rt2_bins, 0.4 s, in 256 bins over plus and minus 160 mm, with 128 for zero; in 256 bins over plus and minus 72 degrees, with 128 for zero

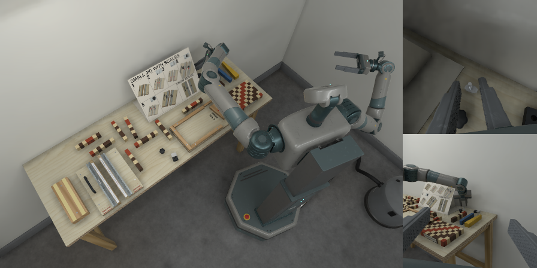R 403 -456 304, 60 80 -7, 78 -60 -19, 128. L 852 242 58, 37 52 -77, 81 -58 0, 30. Base. Camera -324 719 1472, 43 -20 -88, -38 -92 2

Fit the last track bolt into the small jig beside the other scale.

0 128 128 128 128 128 128 0 133 135 118 128 128 128 196 128 128 128
